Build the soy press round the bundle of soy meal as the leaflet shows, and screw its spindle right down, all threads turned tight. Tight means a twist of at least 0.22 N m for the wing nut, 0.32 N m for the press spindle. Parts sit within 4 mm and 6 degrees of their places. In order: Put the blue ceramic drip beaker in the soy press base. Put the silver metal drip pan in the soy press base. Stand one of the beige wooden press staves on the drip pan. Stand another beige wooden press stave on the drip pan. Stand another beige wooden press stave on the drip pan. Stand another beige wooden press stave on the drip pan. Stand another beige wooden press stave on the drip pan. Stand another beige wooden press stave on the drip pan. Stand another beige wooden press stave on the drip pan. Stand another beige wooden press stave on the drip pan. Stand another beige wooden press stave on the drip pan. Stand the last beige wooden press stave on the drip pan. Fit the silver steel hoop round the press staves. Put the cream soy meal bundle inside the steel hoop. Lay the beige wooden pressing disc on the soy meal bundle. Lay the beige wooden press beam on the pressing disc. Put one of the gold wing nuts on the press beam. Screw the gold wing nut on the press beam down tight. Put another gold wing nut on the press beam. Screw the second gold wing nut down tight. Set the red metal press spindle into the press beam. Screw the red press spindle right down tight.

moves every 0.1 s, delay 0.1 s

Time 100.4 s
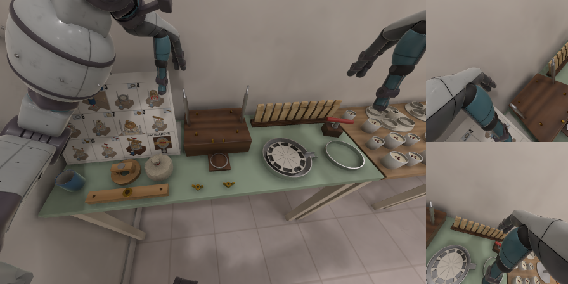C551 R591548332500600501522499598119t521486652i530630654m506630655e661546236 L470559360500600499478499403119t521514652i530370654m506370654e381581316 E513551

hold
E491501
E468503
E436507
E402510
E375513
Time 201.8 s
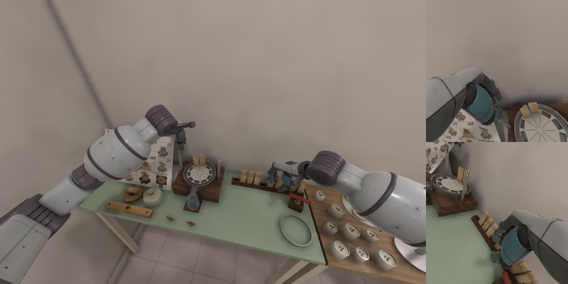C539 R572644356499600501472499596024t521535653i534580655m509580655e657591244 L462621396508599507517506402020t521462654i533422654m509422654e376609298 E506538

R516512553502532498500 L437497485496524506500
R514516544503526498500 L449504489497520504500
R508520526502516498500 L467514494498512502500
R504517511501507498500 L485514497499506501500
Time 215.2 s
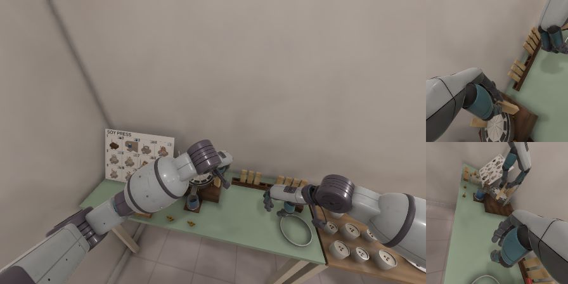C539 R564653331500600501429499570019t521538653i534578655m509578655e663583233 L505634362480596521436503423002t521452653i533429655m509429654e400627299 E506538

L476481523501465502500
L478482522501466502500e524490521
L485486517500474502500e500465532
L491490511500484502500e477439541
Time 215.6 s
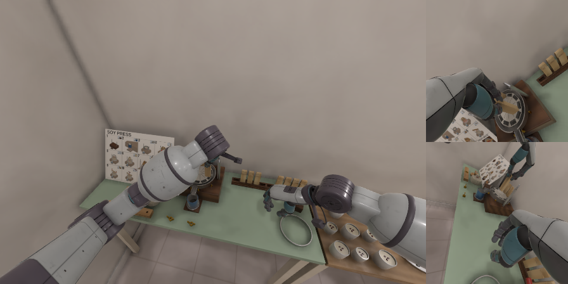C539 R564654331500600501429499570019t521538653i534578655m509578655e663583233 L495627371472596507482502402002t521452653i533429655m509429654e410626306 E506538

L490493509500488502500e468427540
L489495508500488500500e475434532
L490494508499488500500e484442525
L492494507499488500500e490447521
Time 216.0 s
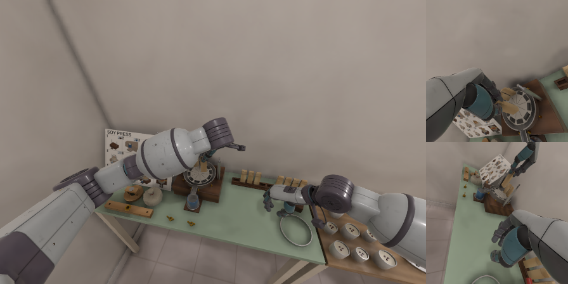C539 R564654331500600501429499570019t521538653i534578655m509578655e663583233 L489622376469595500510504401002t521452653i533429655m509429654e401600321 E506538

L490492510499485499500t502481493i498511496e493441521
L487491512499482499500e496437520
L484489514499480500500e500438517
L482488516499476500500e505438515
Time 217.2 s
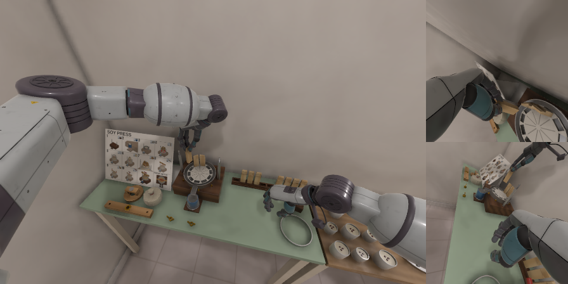C539 R564654331500600501429499570019t521538653i534578655m509578655e663583233 L470624392482595474586503448002t521452653i533430655m509429654e408541338 E506538

L502530502e514498504
L501518502501500500500e509502503
L500508500
hold
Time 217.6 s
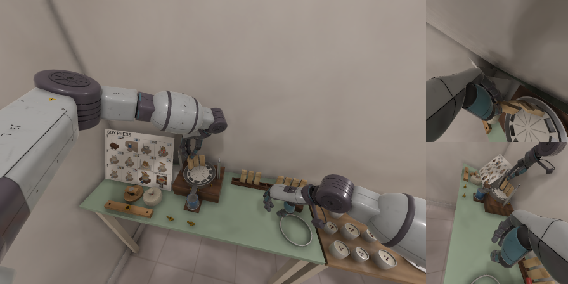C539 R564654331500600501429499570019t521538653i534578655m509578655e663583233 L470637393481595475586503449002t521452653i533430655m509429654e413539340 E506538

hold
L500500500
hold
hold
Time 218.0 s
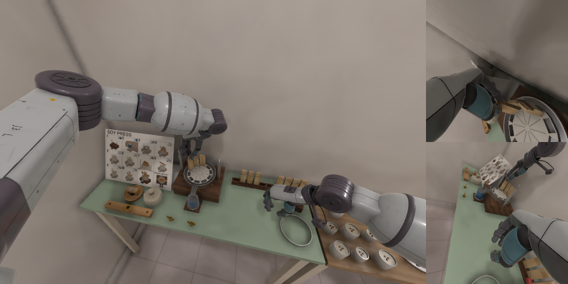C539 R564654331500600501429499570019t521538653i534578655m509578655e663583233 L471637393482595475586503448002t521452653i533430655m509429654e413540340 E506538

hold
L499499502501500500500
L498497503503500500500
L499498503
hold
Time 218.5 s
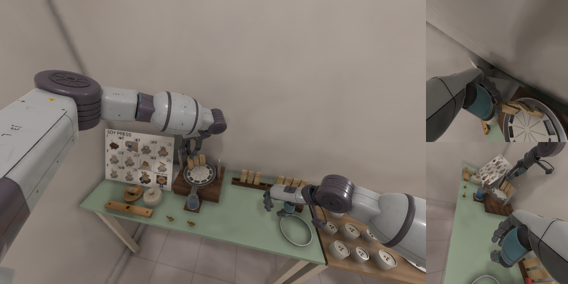C539 R564654331500600501429499570019t521538653i534578655m509578655e663583233 L470637394482595476586504449002t521452653i533430655m509429654e413539339 E506538

hold
hold
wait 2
L499502499
L500505499
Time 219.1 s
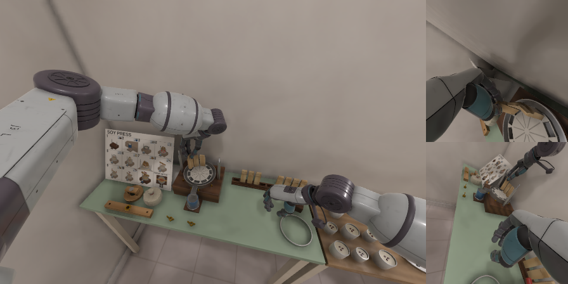C539 R564654331500600501429499570019t521538653i534578655m509578655e663583233 L470637395482596478586504449002t521452653i533430655m509429654e413539339 E506538

L500506500
L500505500
L500505500
L500506500
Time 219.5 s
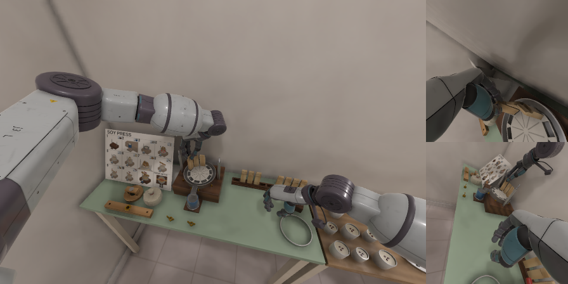C539 R564654331500600501429499570019t521538653i534578655m509578655e663583233 L470639394482596478586504449002t521452653i533430655m509429654e413541339 E506538

L500505500
L500505500
L500505500
L500505500
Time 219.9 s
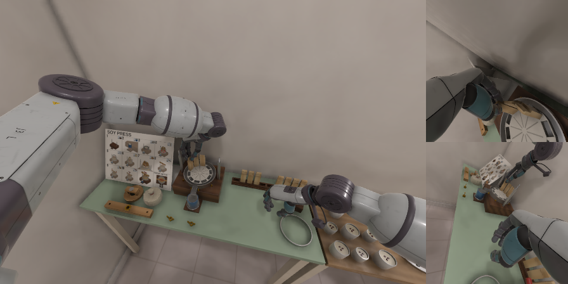C539 R564654331500600501429499570019t521538653i534578655m509578655e663583233 L470641394482596478586504449002t521452653i533430655m509429654e413542340 E506538

L500505500
L500505500
L500505500
L500504500
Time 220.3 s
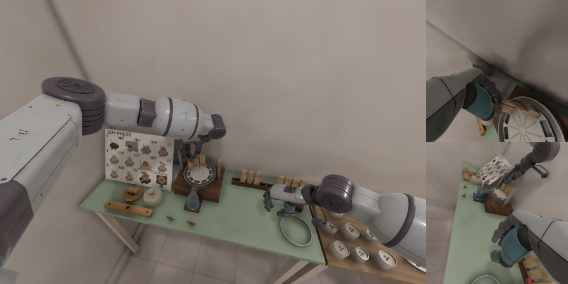C539 R564654331500600501429499570019t521538653i534578655m509578655e663583233 L470643394482596478586504449002t521452653i533430655m509429654e414543340 E506538

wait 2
Lt501490497i499506498m500504498
Lt499500500i500501500m500501500
Lt500501500i500499500m500499500
hold
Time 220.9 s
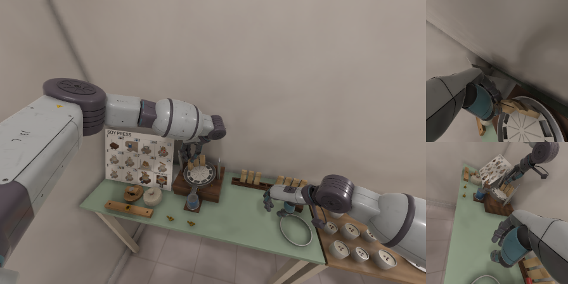C539 R564654331500600501429499570019t521538653i534578655m509578655e663583233 L470644394482596478586505449004t521453653i533429655m509429654e414544340 E506538

Lt500500499i500499500m500499500
Li500498500m500499500
Lt500505500i500494500m500495500
Lt501508500i500492500m500493500
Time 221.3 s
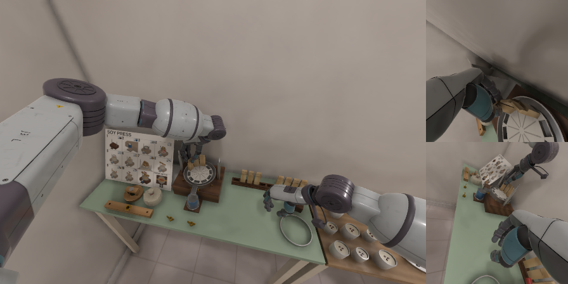C539 R564654331500600501429499570019t521538653i534578655m509578655e663583233 L470644394482596478586504449007t521455653i533428655m509427654e414544340 E506538

Lt501507500m500495500
Lt501503500i500499500m500498500
L500495500m500501500
L500487500e500490500
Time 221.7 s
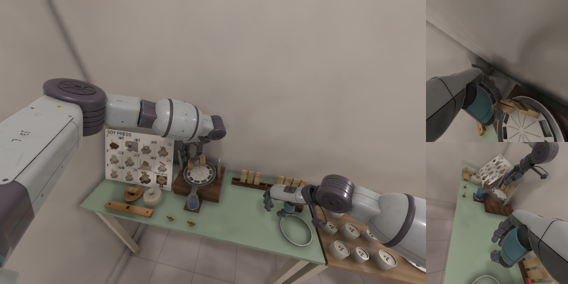C539 R564654331500600501429499570019t521538653i534578655m509578655e663583233 L470644394482596478586504449020t521462653i533421655m509421654e414544340 E506538

L504474500501502500500t500502500i500498500m500498500e499482499
L512462499501505500500e499477498
L527460496502513498500t500502500e502475499
L545466495503522497500e508476500
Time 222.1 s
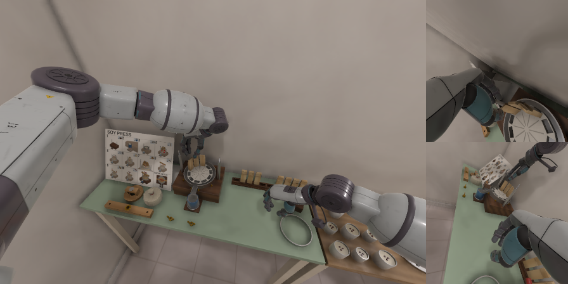C539 R564654331500600501429499570019t521538653i534578655m509578655e663583233 L473632394481596480583505444023t521463653i533420655m509420654e413538339 E506538

L558477493504529496500e514482502
L565485494505532494500e516487502
L566494494504533493500e514493503
L566498494503533492500e513498503
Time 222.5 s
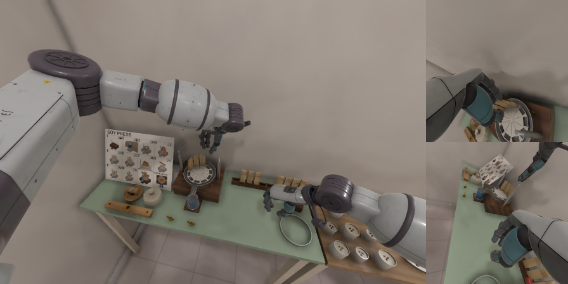C539 R564654331500600501429499570019t521538653i534578655m509578655e663583234 L498623392482598494552504415024t521464653i533420655m509420654e418529340 E506538

L565504494502533492500e512504503
L565508495501533491500e511508503
L560522495500531491500e511518504
L553536496500528492500e512528505
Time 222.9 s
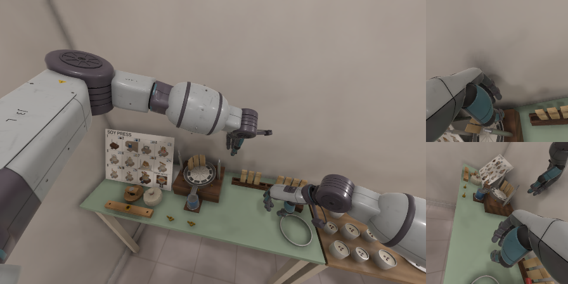C539 R564653331500600501429499570019t521538653i534578655m509578655e663583234 L523624391490599502513503401024t521464653i533420655m509420654e425530341 E506538

L542546498500522493500e512534505
L529556499499515494500e512539504
L516554499500509496500e509537502
L506539500e505527500
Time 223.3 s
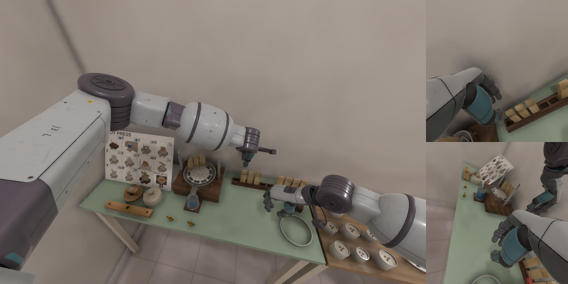C539 R564654331500600501429499570019t521538653i534578655m509578655e663583233 L542642389498600502481502402024t521464653i533420655m509419654e432542343 E506538

L501524500
hold
L500503500500500499500
hold
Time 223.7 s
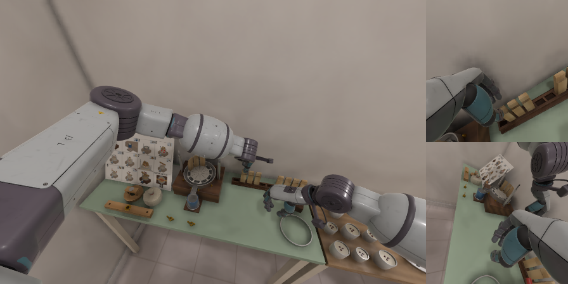C539 R564653331500600501429499570019t521538653i534578655m509578655e663583233 L544654389500600503477503403024t521464653i533420655m509419654e434550343 E506538

hold
hold
hold
L498507500
L496515500t500499500i500502500m500501500
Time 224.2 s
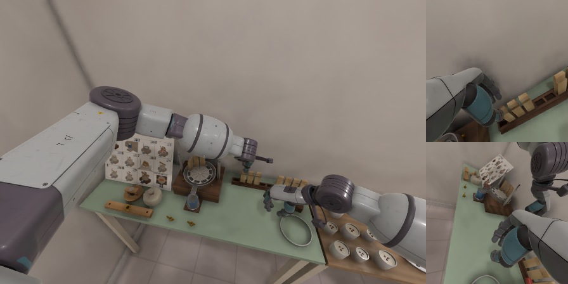C539 R564654331500600501429499570019t521538653i534578655m509578655e663583233 L544654389501600503477503403024t521464653i533420655m509419654e433550343 E506538

L497520499499500500500t500495500i500506500m500504500
L499518500e503509500
L500510500t500496500i500506500m500505500
L500503500t500496500i500506500m500505500
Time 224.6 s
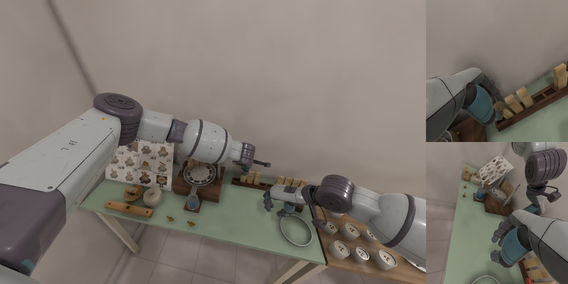C539 R564653331500600501429499570019t521538653i534578655m509578655e663583233 L543661388501600502477502403017t521460653i533424655m509423654e434555343 E506538

Li500506500m500505500
Lt500496500i500506499m500505500
Lt500496500i500506499m500505500
Lt500501500i500501500m500505500
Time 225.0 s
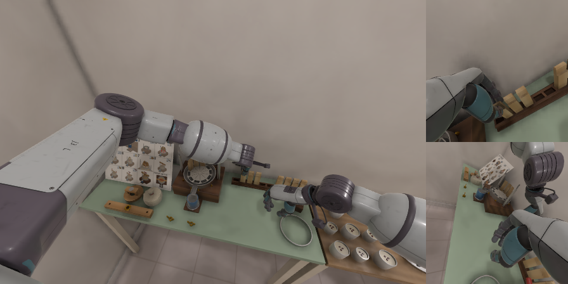C539 R564653331500600501429499570019t521538653i534578655m509578655e663583233 L543662389501600502477502403007t522457653i534431655m509428654e434555343 E506538

Lt500499500i500501500m499500500
Lt501491497i499504498m499502498
Lt501482494i498508497m499505497
Lt502478492i498510496m499509496
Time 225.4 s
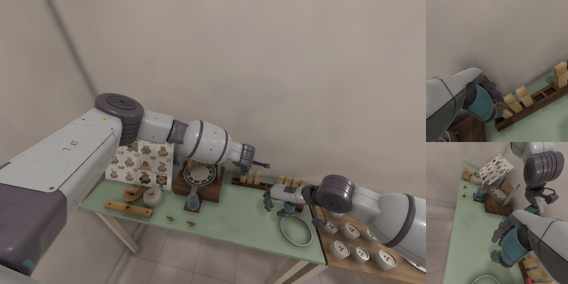C539 R564653331500600501429499570019t521538653i534578655m509578655e663583233 L543662389501600502477502403005t522457653i534432655m509431654e434555343 E506538

hold
hold
L500492500
L500481500i497510496
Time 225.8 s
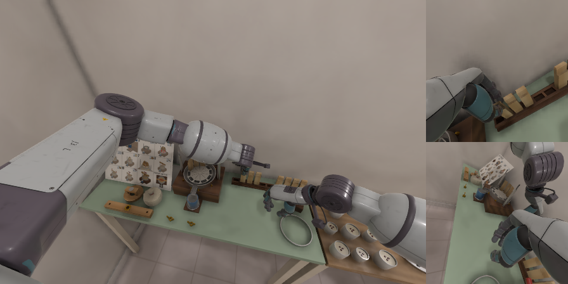C539 R564653331500600501429499570019t521538653i534578655m509578655e663583233 L542662389501600502477502403003t521455653i534432655m508431654e434555343 E506538

L500465500e494477500
L499454499500501500500e491469500
L496444499500502500500e487462498
L492440498499503500500e482460496
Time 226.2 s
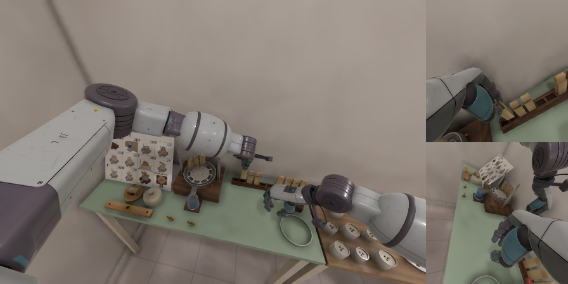C539 R564653331500600501429499570019t521538653i534578655m509578655e663583233 L542648389501600503477503403003t521455653i533432655m508431654e431546343 E506538

L489435499500506500500e476458493
L483438498500508501500e470460490
L475441498499512501500e461463486
L467444498499516500500e452466481
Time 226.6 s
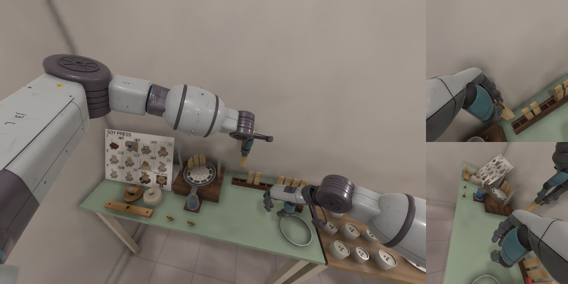C539 R564654331500600501429499570019t521538653i534578655m509578655e663583233 L539626388501600503471503404002t521455653i533432655m508431654e421530340 E506538

L456454497499521500500e441474475
L448465496499524500500e436483471
L445480496499525500500e440491470
L447492496499525500500e448494471
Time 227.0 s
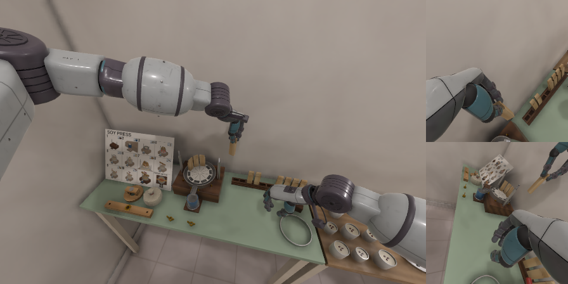C539 R564653331500600501429499570019t521538653i534578655m509578655e663583233 L521603387501600503444503417002t521455653i533432655m508431654e398518331 E506538

L451496497499524499500e455500473
L453500497499523500500
L453502498499522500500e459531478
L451505498499523500500e459546478
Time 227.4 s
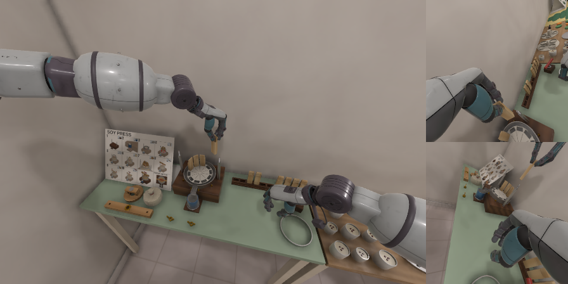C539 R564653331500600501429499570019t521538653i534578655m509578655e663583233 L500600385502600502419503442002t521455653i533432655m508431654e378519319 E506538

L447511497499524500500
L447518497499524500500t502481494i499511496
L453530497499522500500
L463542498498518500500
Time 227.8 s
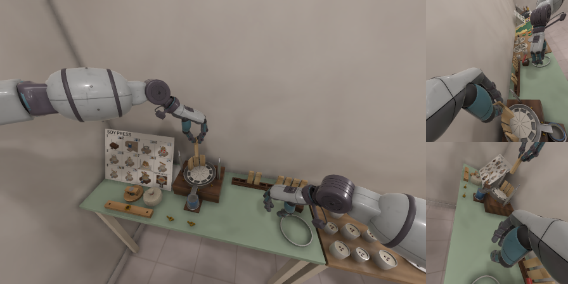C539 R564653331500600501429499570019t521538653i534578655m509578655e663583233 L482603383502600502405503468002t521455653i533432655m508431654e363535310 E506538

L478547500498511501500e498523499
L492545503e504516504
L499543504e506515506
L500541503500500500500e506516505
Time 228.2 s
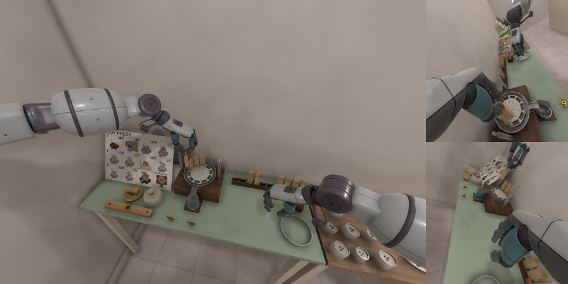C539 R564653331500600501429499570019t521538653i534578655m509578655e663583233 L469619383503600500401503490002t521455653i534433655m508431654e361546308 E506538

L499533503
L499522502
L500512501
hold
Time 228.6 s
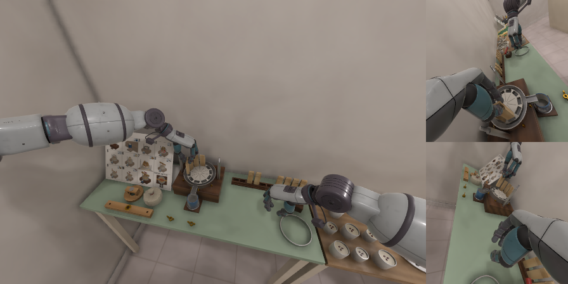C539 R564654331500600501429499570019t521538653i534578655m509578655e663583234 L468636384503600499401503490002t521455653i534433655m508431654e363552310 E506538

hold
L500500499
hold
hold
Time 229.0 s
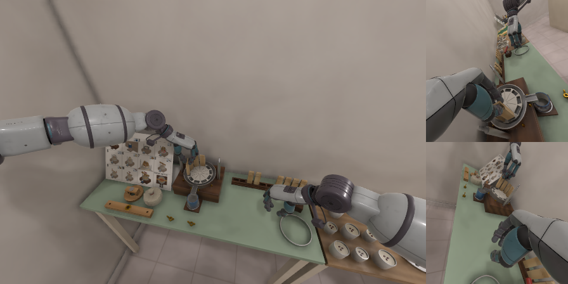C539 R564654331500600501429499570019t521538653i534578655m509578655e663583234 L468637384503600500401503490002t521455653i534433655m508431654e363553311 E506538

hold
L500500501500499500500
L500500503501496499500
L499500504501495498500
